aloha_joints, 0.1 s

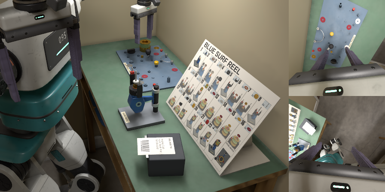R joints 163 61 -108 116 143 -116 100, 243 -279 405, 0 0 -100, -63 -78 0, 128. L joints 96 107 -88 105 91 -99 -33, 273 569 143, -1 -1 -100, -51 -86 1, 72. Torso joints 319. Base. Camera 552 -786 757, -16 81 -56, 98 20 1
[1.680, 1.867, -1.529, 1.838, 1.589, -1.728, -0.567, 0.56, 2.837, 1.073, -1.891, 2.020, 2.488, -2.016, 1.752, 1.00, 0.319, 0.000, 0.000, 0.000]

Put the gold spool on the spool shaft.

[1.683, 1.870, -1.586, 1.682, 1.548, -1.666, -0.728, 0.56, 2.838, 1.071, -1.891, 2.017, 2.488, -2.018, 1.751, 1.00, 0.318, 0.000, 0.000, 0.000]
